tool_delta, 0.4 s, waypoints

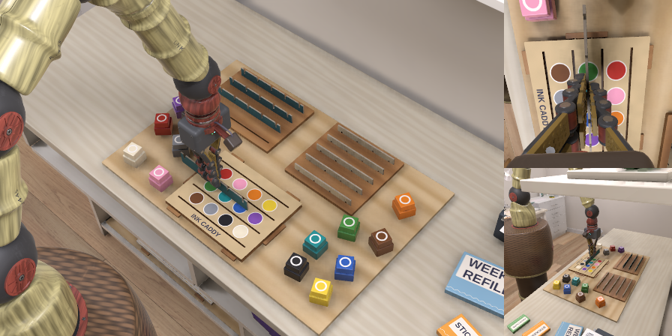R -165 1217 991, -1 100 2, 69 -1 72, 2. Base. Camera 2109, -5 77 63, 100 7 0

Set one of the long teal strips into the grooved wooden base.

R465442504501501500498 B500500501
